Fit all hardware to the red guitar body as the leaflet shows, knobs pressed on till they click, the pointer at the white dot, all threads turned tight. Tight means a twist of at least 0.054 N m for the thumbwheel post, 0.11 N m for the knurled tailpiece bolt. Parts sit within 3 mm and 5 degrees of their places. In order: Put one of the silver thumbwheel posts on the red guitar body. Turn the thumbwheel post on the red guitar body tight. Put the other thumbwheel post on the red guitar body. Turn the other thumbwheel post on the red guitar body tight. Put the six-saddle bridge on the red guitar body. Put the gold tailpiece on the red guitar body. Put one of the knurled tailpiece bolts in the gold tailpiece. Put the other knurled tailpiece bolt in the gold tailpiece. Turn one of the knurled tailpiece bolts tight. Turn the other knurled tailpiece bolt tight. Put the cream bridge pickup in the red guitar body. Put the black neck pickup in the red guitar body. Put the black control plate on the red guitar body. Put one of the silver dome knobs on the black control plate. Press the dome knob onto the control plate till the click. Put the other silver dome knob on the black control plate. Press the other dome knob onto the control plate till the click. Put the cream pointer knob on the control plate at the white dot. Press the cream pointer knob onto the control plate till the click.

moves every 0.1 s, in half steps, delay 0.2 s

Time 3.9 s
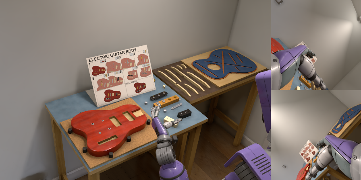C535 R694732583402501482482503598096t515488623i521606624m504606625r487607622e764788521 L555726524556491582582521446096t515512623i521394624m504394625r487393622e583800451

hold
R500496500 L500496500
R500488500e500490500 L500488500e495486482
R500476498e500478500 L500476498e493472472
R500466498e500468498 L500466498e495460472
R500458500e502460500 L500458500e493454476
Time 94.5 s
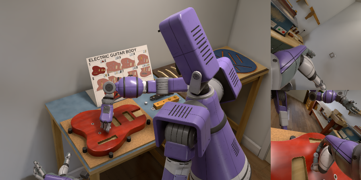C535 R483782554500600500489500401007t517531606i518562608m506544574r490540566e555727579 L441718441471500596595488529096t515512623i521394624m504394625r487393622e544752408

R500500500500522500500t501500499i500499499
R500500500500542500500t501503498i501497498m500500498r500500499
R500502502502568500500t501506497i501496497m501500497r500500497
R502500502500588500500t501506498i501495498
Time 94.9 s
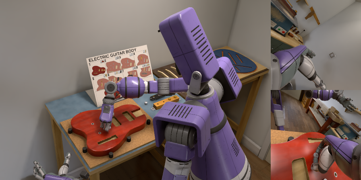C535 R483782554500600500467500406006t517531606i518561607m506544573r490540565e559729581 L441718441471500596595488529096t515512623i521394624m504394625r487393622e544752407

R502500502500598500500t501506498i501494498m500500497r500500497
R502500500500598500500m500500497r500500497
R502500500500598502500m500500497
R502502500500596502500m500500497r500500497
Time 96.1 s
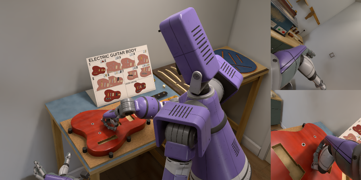C535 R485782554500600499444501583006t517532606i518561608m506544563r490542557e571751560 L441718441471500596595488529096t515512623i521394624m504394625r487393622e544752407

R500500498502576498500
R498500498502558498500e456482462
R498500498502532498500
hold
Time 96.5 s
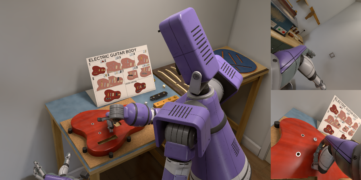C535 R485782554499600500492500600006t517532606i518561608m506545563r490542556e560750548 L441718441471499596595488529096t515512623i521394624m504394625r487393622e544752407

hold
hold
R498500500500498498500t501503499i501497498
R498500500500494498500t500499500i500499500
R498500500500476498500i500501500
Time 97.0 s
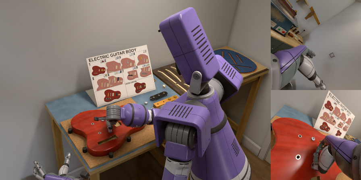C535 R485782554499600500493500600006t517532606i518561608m506545563r490542556e559749547 L441718441471500596595488529096t515512623i521394624m504394625r487393622e544752408

R498502502500456498500t500498500i500502500
R500502502500430498500t500498500i500502500e543508560
R500500502500410500500t500497500i500503500
R500500502498402500500
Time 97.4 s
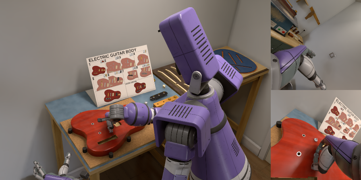C535 R485782554500600501453500588010t517529607i518563608m506545563r490542556e564750555 L441718441471500596595488529096t515512623i521394624m504394625r487393622e544752408

R498500502498400498500m500500501e552480584
R498502500500398500500t500501500i499501500m500499505r500499504
R498500500498400500500m500500506r500498506
R498500500498398500500m500500506r500498507
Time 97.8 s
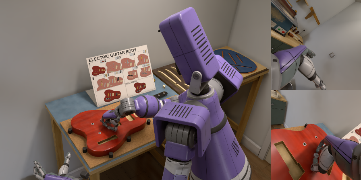C535 R484782554500600501405500532012t517528607i518565608m506544566r490542558e576747572 L441718441471500596595488529096t515512623i521394624m504394625r487393622e544752408

R498500502498400500500m500500506r500499505
R498500502498400500500m500499505r500500504
R498498502498402500500
R498498500498400500500i500499500
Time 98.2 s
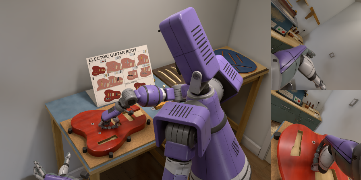C535 R484782554500600501405501467011t517529607i517566608m506544572r490540565e577737585 L441718441471500596595488529096t515512623i521394624m504394625r487393622e544752408

R496498500498398500500i500499499
R496500498498398500500
R498498498498404500500
R500498496498428500500
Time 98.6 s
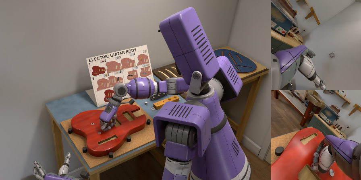C535 R484782554500600501462500408010t517529607i518565608m506543574r490540566e565729585 L441718441471500596595488529096t515512623i521394624m504394625r487393622e544752408

R500498498500456498500
R500498500500478498500
hold
hold
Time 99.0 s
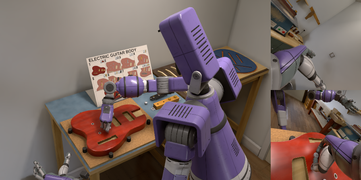C535 R484782554500600500490500401010t517529607i518565607m506543574r490540566e555725580 L441718441471500596595488529096t515512623i521394624m504394625r487393622e544752408

Rt500502500i500498500
R500500500502502500500t501505500i501495500
hold
R500502500500506500500t500499499i500495500
R500502500500522500500t500500499i500499499
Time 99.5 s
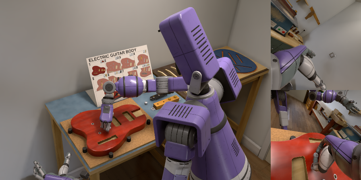C535 R483782554500600500489500401006t517531607i518562608m506543574r490540566e555725580 L441718441471500596595488529096t515512623i521394624m504394625r487393622e544752408

R500500500500544500500t500503498i500497498m500500499r500500499
R500500504500568500500t501507497i501496497m500500497r500500497
R502500504500586500500
R502502502500596502500t501506498i501494498m500500497r500500497
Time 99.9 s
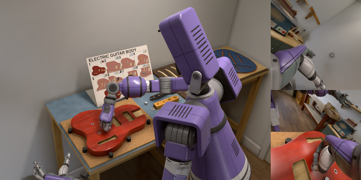C535 R483782554501600501459501409006t517531606i518561607m507543573r490540565e563729584 L441718441471500596595488529096t515512623i521394624m504394625r487393622e544752408

R502502500500598502500m500500497r500500497
R502500500498598500500m500500497
R502502500498598500500m500500497r500500497
R502502500500598500500
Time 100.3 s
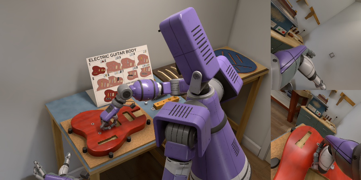C535 R484782555501600500405501469005t517532606i518561608m507543568r490540561e576734587 L441718441471500596595488529096t515512623i521394624m504394625r487393622e544752408

R502502498502596500500m500500497r500501497
R502502498502598500500
R502502498502600500500
R500502498502600500500i501494497m500501498r500501498e457534422
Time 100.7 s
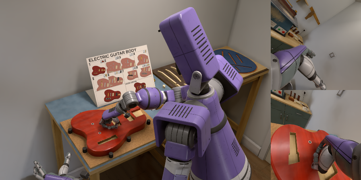C535 R484782555500600499405500530005t517532606i518561608m507543565r490541558e577744577 L441718441471500596595488529096t515512623i521394624m504394625r487393622e544752408

R500502498502600498500
R500502498502600498500
R500502498502596498500
R500500498502578498500e447492436
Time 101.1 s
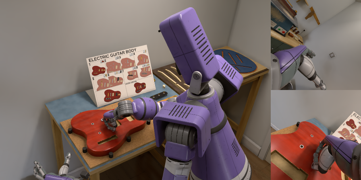C535 R485782554499600499451500587006t517532607i518561608m507544563r490542556e567750559 L441718441471500596595488529096t515512623i521394624m504394625r487393622e544752407

R500500498500556498500
R500500498500530498500
hold
hold
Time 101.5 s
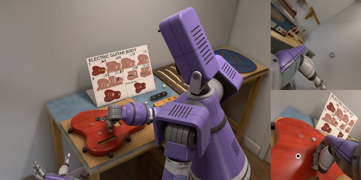C535 R485782554499600500492500600006t517532607i518561608m507544563r490542556e559749549 L441718441471500596595488529096t515512623i521394624m504394625r487393622e544752407

Rt502504498i501495498r500501500
R498500500500496498500t500501499i500498499
R498502500500478498500t500499500i500501500r500499500
R498502502500456500500t500498500r500499500
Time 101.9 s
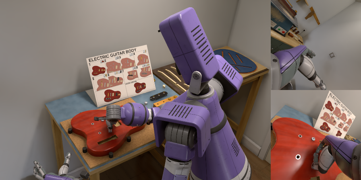C535 R485782554500600500491500600006t517532607i518561608m507544563r490543556e558748549 L441718441471500596595488529096t515512623i521394624m504394625r487393622e544752408

R500502502500430500500t500497500i500502499e545506560
R500500502500410500500t500497501i500502500
R500500502500400500500t500498500i500502500
R498502502498398500500i500502500m500500501e552478586
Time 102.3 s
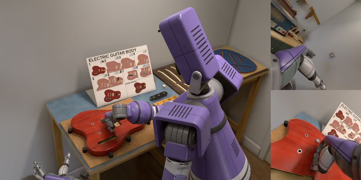C535 R484782554500600500446500584010t517529607i518563608m507544563r490542556e567749561 L441718441471499596595488529096t515512623i521394624m504394625r487393622e544752408

R498502500498398498500t500500499m500499505r500499505
R498500500498400500500t500501500m500500506r500499506
R498498500498400500500m500500506r500500507
R498500502498398500500m500500506r500499506
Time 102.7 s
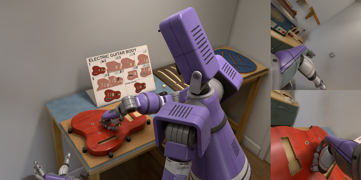C535 R484782554501600501403500524011t517528606i518565608m507544568r490541560e577743578 L441718441471500596595488529096t515512623i521394624m504394625r487393622e544752408

R498500502498398500500
R498498500496400500500t501500500
R498498500496400500500m500500501
R496498500498400500500
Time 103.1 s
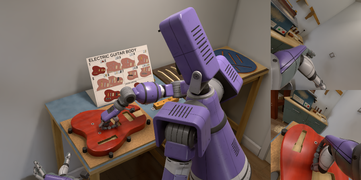C535 R484782554501600501413501450010t517529607i518565608m507544573r490540566e574732588 L441718441471500596595488529096t515512623i521394624m504394625r487393622e544752408

R496498498498398500500m500500501
R498498496498402500500
R500498496498428500500
R500498498498456500500
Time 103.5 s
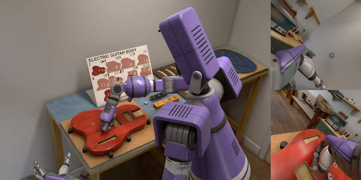C535 R483782554499600500476500403010t518529607i518565608m507543574r490540566e560727583 L441718441471500596595488529096t515512623i521394624m504394625r487393622e544752408

R500500500500480498500
hold
hold
R500500500500500500500
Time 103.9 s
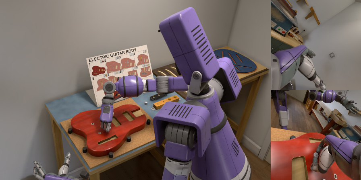C535 R483782554500600500490500401011t518529607i518565608m507543574r490540566e554725580 L441718441471500596595488529096t515512623i521394624m504394625r487393622e544752408

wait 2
Rt500503500i500497500
R500500500500502500500t500505499i500495500
hold
R502500500500506500500t500499499i501495500
R500500500500522500500t500500499i500499499
